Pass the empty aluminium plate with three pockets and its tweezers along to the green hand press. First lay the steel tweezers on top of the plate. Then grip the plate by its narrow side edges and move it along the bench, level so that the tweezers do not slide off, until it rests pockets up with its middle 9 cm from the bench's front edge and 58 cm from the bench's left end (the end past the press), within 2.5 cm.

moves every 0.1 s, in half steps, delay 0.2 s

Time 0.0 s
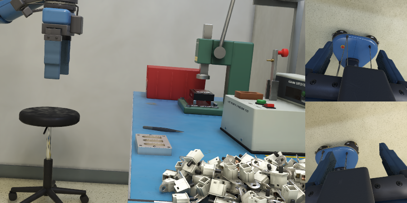C508 R451520455500600500504500400094e376479473 L427519552500600500504500400094e356485580

hold
R505502504501500497500
R512504514500502496500
R525510527499502491500
R543516542500504484500
R555522556501506478500
R564526567499506475500
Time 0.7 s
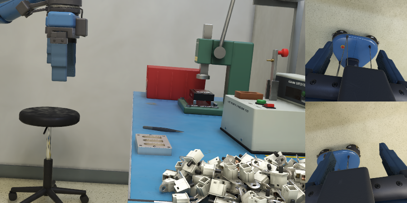C508 R456521459505600500503500400094e376479474 L427519552500600500504500400094e356485580

R569528571498506473500
R570526570500506472500
R570526570500506472500
R571528572500506472500
R570528573500506472500
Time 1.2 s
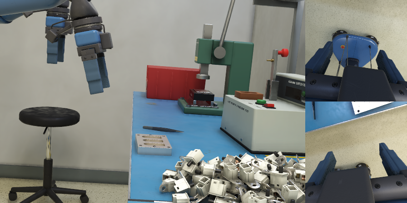C508 R474529478528596499497500400094e377479480 L428519552500600500504500400094e356485580

R569526571497506471500
R564526567498506473500
R557522559499504478500
R544516544499504482500
R530510529499504487500
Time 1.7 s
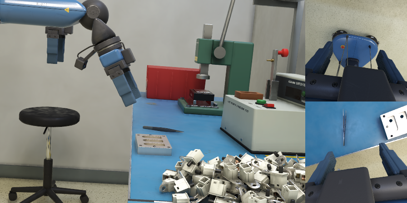C508 R492537497550586495491500400094e383475488 L428519552500600500504500400094e356485580

R515506514
R505502504
hold
hold
hold
R500498500
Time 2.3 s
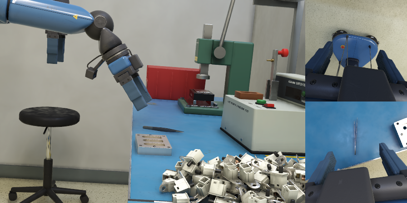C508 R498539502557582494489500401094e388472492 L427519552500600500504500400094e356485580

L500504500
Re495512499 L500508500e497510499
L498510501e500514500
Re493520500 L500512500e500516500
R500496500499500498500e495520499 L500514500e500514500
Re495522499 L500518500e500518500
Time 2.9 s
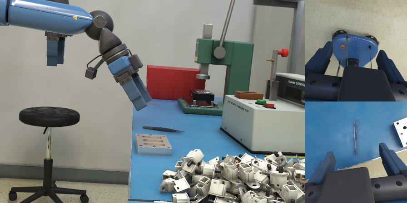C508 R498539502557582494489500401094e388474492 L427521552500600500504500400094e356487580

Re496524500 L500520500e500522500
Re497528499 L500522500e500524500
Re497530499 L500524500e500526500
Re497532499 L500528500e500530500
Re497534499 L497530499e500532500
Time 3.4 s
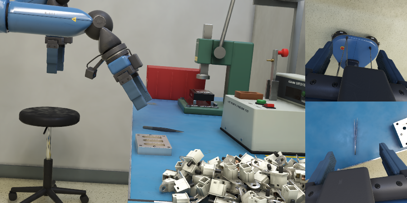C508 R498539502557582493489500401094e386480492 L428527552500600500504500400094e356492580

Re499534498 L497532499e500534500
Re500536500 L500534500e500536500
Re500536500 L500536500e500538500
Re502538499 L500538500e500538500
Re503538501 L500540500e500540500
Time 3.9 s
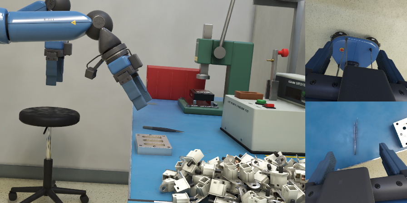C508 R498539502557582493489500401094e386489491 L427536552500600500504500400094e356501580

Re504538500 L500540500e500540500
Re505536501 L500542500e500540500
R500498500e505536501 L500542500e498540501
Re507536500 L498544501e498540501
Re507536500 L500544500e498540501
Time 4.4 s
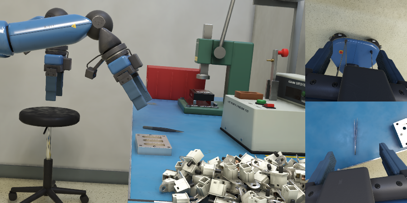C508 R498538502557582493489500401094e386500492 L427548552500600500504500400094e356512580

Re507534500 L500546500e498540501
Re510534501 L500542500e500540500
Re510534501 L500540500e500540500
Re510532501 L500538500e500540500
Re510532501 L500538500e500540500
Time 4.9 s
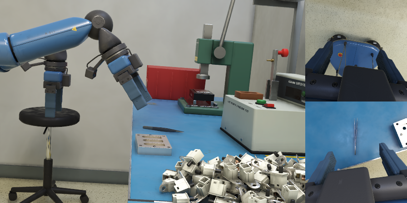C508 R498538502557582493489500401094e388510492 L427560552500600500504500400094e356523580

Re513532502 L498538501e500540500
Re513532502 L498538501e500540500
Re513530502 L500540500e500540500
Re513530502 L500540500e500540500
Re513530502 L500540500e500540500
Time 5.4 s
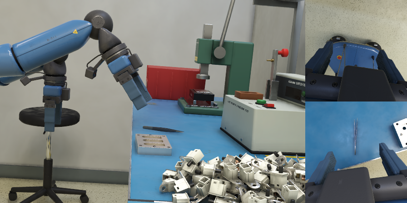C508 R498538502557582493489500401094e391519492 L427571552500600500504500400094e356534580

Re515528503 L500540500e500540500
R500500500e515528503 L499538498e500540500
Re515528503 L499536498e500540500
Re515526503 L500536500e500540500
Re515526503 L500534500e502540499
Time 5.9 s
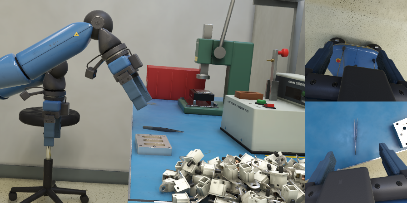C508 R498539502557582493489500401094e394527493 L427582552500600500504500400094e356545580

Re515526503 L500532500e502540499
R500500500e515524503 L500530500e502538499
Re513520502 L500528500e500532500
Re510514501 L500524500e500526500
Re510512501 L500522500e500522500
